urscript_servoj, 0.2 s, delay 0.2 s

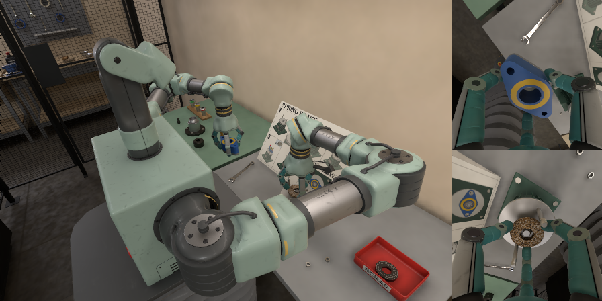R joints 91 14 -97 101 -122 99 58, 453 5 144, 1 1 -100, -100 1 -1, 52, tips 0 -34 146, 30 17 146, -30 17 146. L joints 95 63 -87 135 -122 115 35, 350 274 214, 0 0 -100, 100 1 0, 55, tips 0 39 147, 30 -17 146, -30 -15 146. Torso joints 449. Base. Camera -18 -445 758, 36 74 -57, 86 -50 -10
servoj([1.5888, 0.2393, -1.6936, 1.7648, -2.1210, 1.7269, 1.0075]) # right
rq_move(161) # right
set_thumb([0.000, -0.034, 0.146]) # right
set_index([0.030, 0.017, 0.146]) # right
set_middle([-0.030, 0.017, 0.146]) # right
servoj([1.6505, 1.0975, -1.5101, 2.3622, -2.1220, 2.0044, 0.6158]) # left
rq_move(155) # left
set_thumb([0.000, 0.039, 0.147]) # left
set_index([0.030, -0.017, 0.146]) # left
set_middle([-0.030, -0.015, 0.146]) # left
set_torso([0.449])
set_base([0.000, 0.000, 0.0000])

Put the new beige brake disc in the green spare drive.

servoj([1.5775, 0.2390, -1.6994, 1.7619, -2.1297, 1.7184, 1.0104]) # right
rq_move(188) # right
set_thumb([0.000, -0.023, 0.143]) # right
set_index([0.017, 0.008, 0.142]) # right
set_middle([-0.017, 0.009, 0.142]) # right
servoj([1.6558, 1.0968, -1.5076, 2.3635, -2.1195, 2.0092, 0.6155]) # left
rq_move(182) # left
set_thumb([0.000, 0.019, 0.141]) # left
set_index([0.020, -0.002, 0.141]) # left
set_middle([-0.025, -0.006, 0.144]) # left
set_base([0.000, 0.000, -0.0001])
